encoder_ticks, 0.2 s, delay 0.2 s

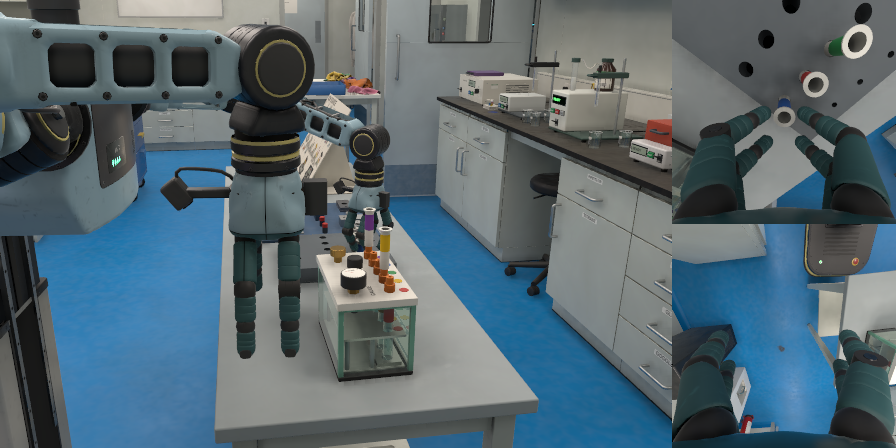R joints 22 109 -15 124 -71 87 117, 350 -383 279, 0 0 -100, 0 100 0, 112, tips 19 -66 131, 19 66 131, -19 66 131, -19 -66 131. L joints 82 53 -100 81 87 -73 -105, 525 319 76, 0 0 -100, 70 71 0, 26, tips 19 21 131, 19 -21 131, -19 -20 131, -19 21 131. Torso joints 731. Base. Camera 375 -918 540, 6 95 -32, 100 -7 0
2303,3286,1877,3456,1242,3041,3382,112,19,-66,131,19,66,131,-19,66,131,-19,-66,131,2976,2646,914,2969,3043,1218,848,26,19,21,131,19,-21,131,-19,-20,131,-19,21,131,731,0,0,2048

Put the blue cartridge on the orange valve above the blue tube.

2303,3286,1877,3456,1242,3040,3382,112,19,-66,131,19,66,131,-19,66,131,-19,-66,131,2976,2646,914,2969,3043,1218,848,9,19,12,131,19,-12,131,-19,-12,131,-19,13,131,731,0,0,2048
